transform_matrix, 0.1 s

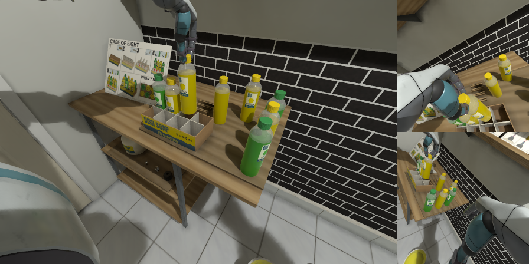R 576 -158 343, 0 0 -100, 77 64 0, 119, tips 21 -14 152, 30 130 154, 6 130 155. L 623 429 308, 0 1 -100, -91 -42 0, 21, tips 21 -37 153, 30 -81 154, 6 -75 154. Base. Camera 244 55 451, 58 49 -65, 65 -76 0
right matrix: -0.642 0.766 -0.001 0.576 0.766 0.642 -0.001 -0.158 0.000 -0.001 -1.000 0.343; gripper: 0.119; thumb: 0.021 -0.014 0.152; index: 0.030 0.130 0.154; middle: 0.006 0.130 0.155
left matrix: 0.416 -0.909 0.000 0.623 -0.909 -0.416 0.010 0.429 -0.010 -0.004 -1.000 0.308; gripper: 0.021; thumb: 0.021 -0.037 0.153; index: 0.030 -0.081 0.154; middle: 0.006 -0.075 0.154
base: 0.000 0.000 0.000

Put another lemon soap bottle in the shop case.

right matrix: -0.642 0.766 -0.001 0.576 0.766 0.642 0.000 -0.158 0.000 -0.001 -1.000 0.343
left matrix: 0.416 -0.909 0.000 0.623 -0.909 -0.416 0.011 0.429 -0.010 -0.004 -1.000 0.308; gripper: 0.006; thumb: 0.023 -0.059 0.146; index: 0.029 -0.067 0.150; middle: 0.007 -0.070 0.151
